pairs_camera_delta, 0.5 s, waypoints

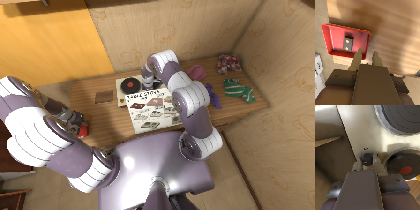R -59 -82 898, 0 48 88, -23 -85 47, 32. L -484 125 779, -1 46 89, 96 -25 14, 34. Base. Camera 829, 0 -47 -88

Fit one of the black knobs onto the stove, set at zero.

R: position x=+0 y=+3 z=+5 grip=-32 | L: position x=+0 y=+0 z=+0 | base forward=+0 left=+0 turn_left=+0.0
